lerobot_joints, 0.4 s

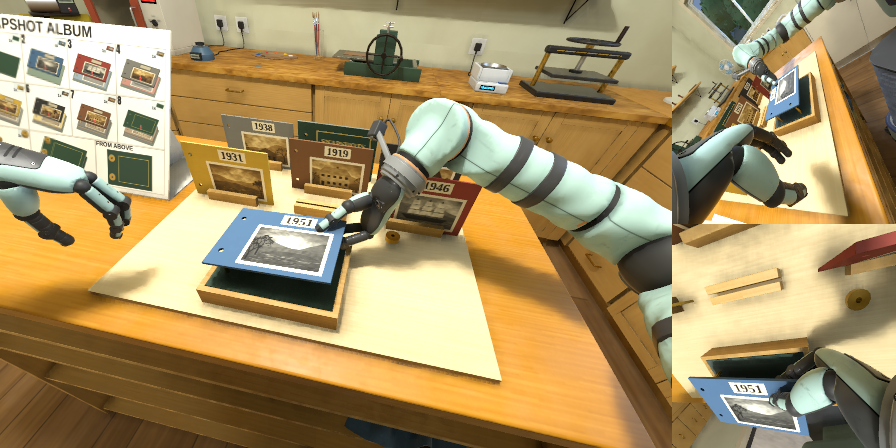R joints 91 63 -52 97 -78 93 -73, 517 -58 84, -24 96 -12, -13 -16 -98, 0, tips 13 33 104, 21 42 106, 7 44 105. L joints 85 81 -38 102 147 -95 -1, 526 223 101, 0 0 -100, -25 97 0, 36, tips 13 -15 104, 20 -63 105, 6 -64 105. Torso joints 109. Base. Head -10 23. Camera 256 -16 332, 73 -16 -66, -17 -98 6
{"right_j1.pos": 90.6, "right_j2.pos": 63.4, "right_j3.pos": -51.7, "right_j4.pos": 97.0, "right_j5.pos": -77.6, "right_j6.pos": 93.0, "right_j7.pos": -72.8, "right_grip.pos": 0, "right_thumb_x.pos": 12.8, "right_thumb_y.pos": 33.3, "right_thumb_z.pos": 104.3, "right_index_x.pos": 20.8, "right_index_y.pos": 42.1, "right_index_z.pos": 105.5, "right_middle_x.pos": 6.9, "right_middle_y.pos": 44.1, "right_middle_z.pos": 104.7, "left_j1.pos": 85.5, "left_j2.pos": 80.9, "left_j3.pos": -38.0, "left_j4.pos": 101.5, "left_j5.pos": 146.9, "left_j6.pos": -95.3, "left_j7.pos": -0.7, "left_grip.pos": 44, "left_thumb_x.pos": 12.9, "left_thumb_y.pos": -15.4, "left_thumb_z.pos": 104.4, "left_index_x.pos": 19.7, "left_index_y.pos": -63.4, "left_index_z.pos": 105.5, "left_middle_x.pos": 5.6, "left_middle_y.pos": -63.8, "left_middle_z.pos": 105.2, "t1.pos": 108.7, "forward.pos": 0.0, "left.pos": 0.0, "turn_left.pos": 0.0, "pan.pos": -10.1, "tilt.pos": 23.1}

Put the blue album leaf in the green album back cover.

{"right_j1.pos": 91.4, "right_j2.pos": 63.6, "right_j3.pos": -51.4, "right_j4.pos": 96.9, "right_j5.pos": -77.4, "right_j6.pos": 93.7, "right_j7.pos": -72.5, "right_grip.pos": 0, "right_thumb_x.pos": 16.9, "right_thumb_y.pos": 63.5, "right_thumb_z.pos": 87.5, "right_index_x.pos": 14.9, "right_index_y.pos": 26.4, "right_index_z.pos": 97.6, "right_middle_x.pos": 4.1, "right_middle_y.pos": 31.5, "right_middle_z.pos": 96.8, "left_j1.pos": 85.5, "left_j2.pos": 80.9, "left_j3.pos": -38.0, "left_j4.pos": 101.5, "left_j5.pos": 146.9, "left_j6.pos": -95.3, "left_j7.pos": -0.7, "left_grip.pos": 44, "left_thumb_x.pos": 13.1, "left_thumb_y.pos": -15.1, "left_thumb_z.pos": 104.4, "left_index_x.pos": 19.6, "left_index_y.pos": -63.5, "left_index_z.pos": 105.4, "left_middle_x.pos": 5.5, "left_middle_y.pos": -63.0, "left_middle_z.pos": 105.3, "t1.pos": 108.7, "forward.pos": -0.1, "left.pos": 0.0, "turn_left.pos": 0.0, "pan.pos": -10.0, "tilt.pos": 23.1}
